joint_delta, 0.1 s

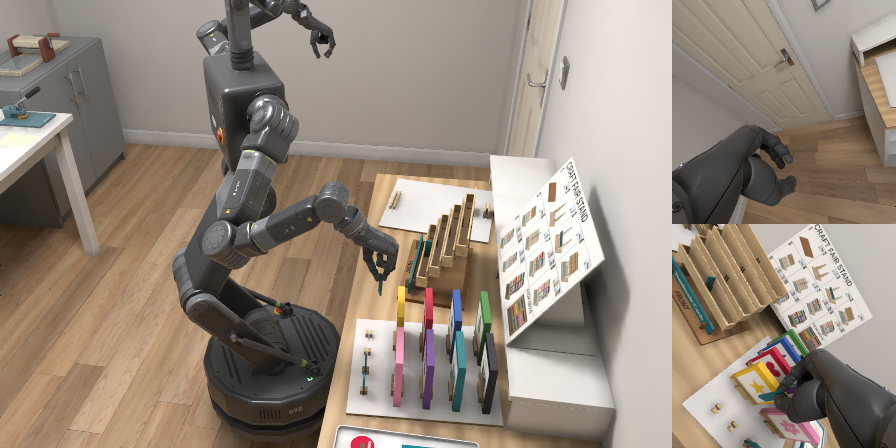R joints -45 33 81 121 64 -84 -20, 134 -618 213, -4 -21 -98, 97 -26 1, 0, tips 15 40 124, 17 54 125, 7 44 63, -10 42 56, -22 42 51. L joints 134 94 -108 118 84 -80 24, 368 430 361, 1 0 -100, -100 0 -1, 16, tips 15 -31 124, 24 -62 126, 6 -63 125, -10 -40 66, -21 -39 60. Torso joints 375. Base. Camera -343 -1623 1128, 28 77 -57, 94 -35 -1

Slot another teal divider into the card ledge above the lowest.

R517545454513549504468500t501509497i502489496m500500500r500499500l501499501 L500500500500500500500499t500500500r500500500l500501500 B500500500
